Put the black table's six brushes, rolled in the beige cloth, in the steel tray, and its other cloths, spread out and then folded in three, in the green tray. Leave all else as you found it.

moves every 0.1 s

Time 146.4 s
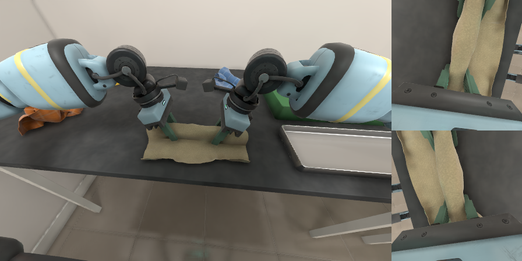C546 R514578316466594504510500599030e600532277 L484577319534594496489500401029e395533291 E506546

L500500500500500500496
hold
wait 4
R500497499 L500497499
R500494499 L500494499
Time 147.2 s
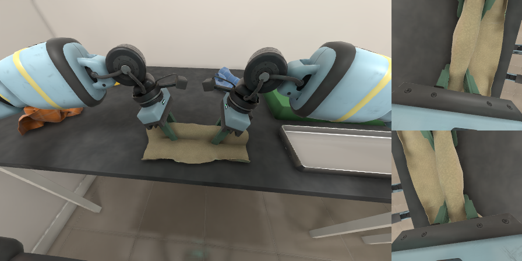C546 R514577316466594504510500599030e600532277 L484576319534594496489500401029e395532291 E506546

R500490498 L500490498e500492499
R500487498 L500487498e501489499
R500484498500500500505 L500485497500500500505
R499483495 L500484495
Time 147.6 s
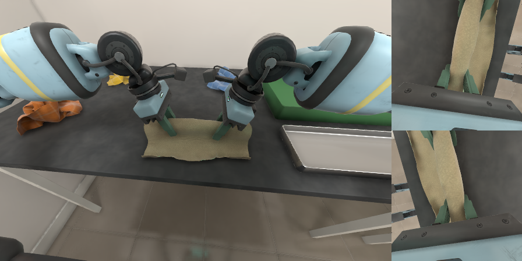C546 R514571315466594503510500599028e600529277 L484571318534594496490500401027e395529290 E506546

R499481495501500500505 L500481495501500500500
R500480497 L501480497501500500505
R502478498502500500500e502486496 L503478497502500500500
R502475497503500500500e503484495 L503475497503500500500
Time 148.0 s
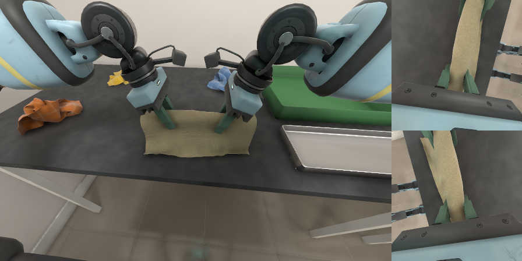C546 R515563313466594506511498599027e600525276 L485562317534594499490503401027e395525290 E506546

R502473497504500500500e503485494 L503473496503501499500
R502474497504500500500 L504474497503501499500
R503477498504500500500 L504478497503500500500
R502478499504500500500 L503479497504500500500
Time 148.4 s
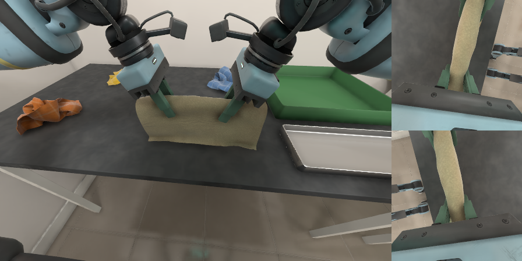C546 R516551312467594512511492599027e601518273 L486550315535594504490508401027e396519289 E506546

R501484499 L502485497
R501490499502500500500 L502491499501500500500
R501496501501500500500 L502496500
R500498501
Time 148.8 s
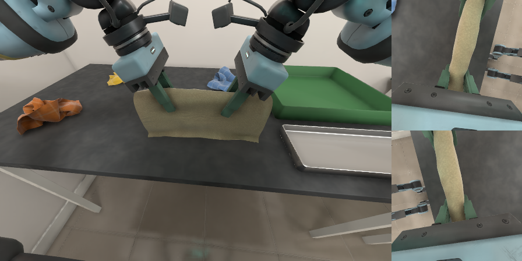C546 R516547312467593513511490599027e602516272 L486547315535594506490510401027e397517289 E506546

hold
hold
hold
hold
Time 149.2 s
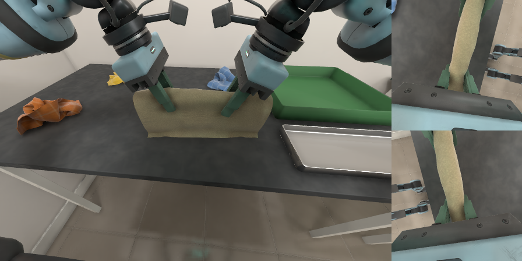C546 R516547312467594513511490599027e601515272 L486546315535594506490510401027e397517289 E506546

hold
hold
hold
hold
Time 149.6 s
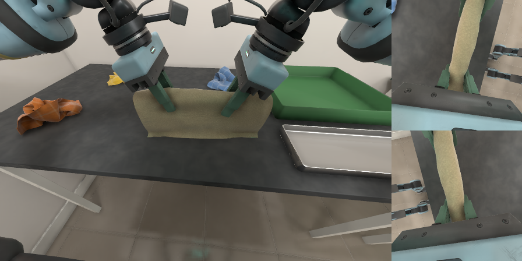C546 R516547312467594513511490599027e602515272 L486546315535594506490510401027e397517289 E506546

hold
hold
hold
hold
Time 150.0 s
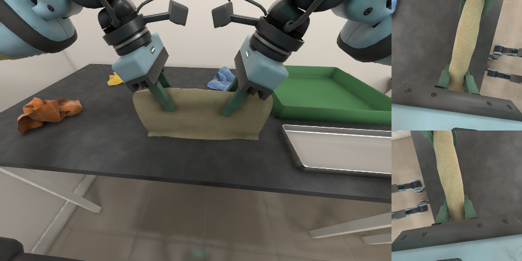C546 R516547312467594513511490599027e602515272 L486546315535594506490510401027e397517289 E506546

hold
hold
hold
hold
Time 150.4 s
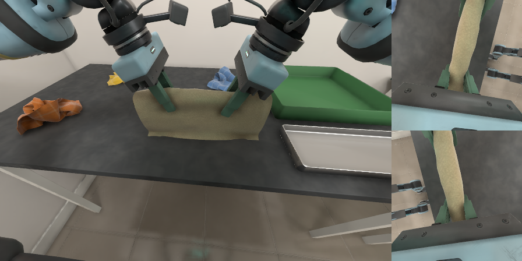C546 R516547312467594513511490599027e602515273 L486546315535594506490510401027e397517289 E506546

hold
hold
hold
hold
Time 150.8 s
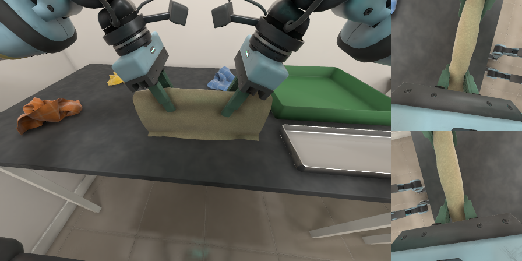C546 R516547312467594513511490599027e602515273 L486546315535594506490510401027e397517289 E506546

hold
hold
hold
hold
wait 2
